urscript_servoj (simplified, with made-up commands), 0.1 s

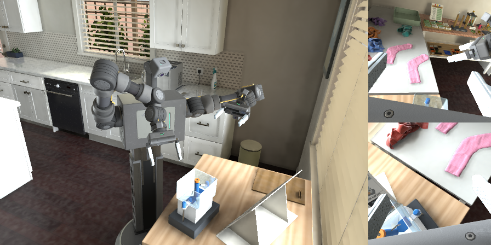R joints 142 6 -110 127 -71 -6 29, 506 -72 415, 71 0 -70, 0 -100 0, 110. L joints 142 77 -114 129 -21 16 -68, 467 234 541, 51 -84 -21, -86 -52 0, 110. Torso joints 813. Base. Camera 1373 -379 1016, -83 36 -42, 38 92 4
right: servoj([2.4734, 0.0967, -1.9138, 2.2199, -1.2374, -0.1071, 0.5115])
right: rq_move(0)
left: servoj([2.4699, 1.3525, -1.9914, 2.2591, -0.3713, 0.2824, -1.1840])
left: rq_move(1)
set_torso([0.813])
set_base([0.000, 0.000, 0.0000])

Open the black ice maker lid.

right: servoj([2.4726, 0.0982, -1.9128, 2.2188, -1.2364, -0.1066, 0.5109])
left: servoj([2.4699, 1.3514, -1.9913, 2.2578, -0.3724, 0.2838, -1.1842])
set_base([0.000, 0.000, 0.0002])
